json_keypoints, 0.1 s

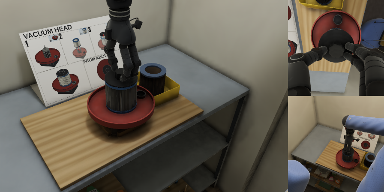R 746 -10 235, -1 0 -100, -100 -5 1, 47, tips 0 -36 176, 15 34 178, -15 34 178. Base. Camera 116 386 679, 63 -50 -59, -60 -80 5
{"arm": {"points": [747.2, -9.5, 354.7, 779.8, -8.1, 234.4, 712.4, -11.6, 235.0], "thumb": [0.0, -35.9, 176.1], "index": [15.2, 34.2, 177.9], "middle": [-15.2, 33.9, 177.7]}, "base": [0.0, 0.0, 0.000]}

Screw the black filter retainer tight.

{"arm": {"points": [746.5, -9.8, 354.7, 775.4, 6.1, 234.6, 715.8, -25.0, 234.9], "thumb": [0.0, -36.0, 176.1], "index": [15.2, 34.4, 177.8], "middle": [-15.2, 33.4, 177.6]}}
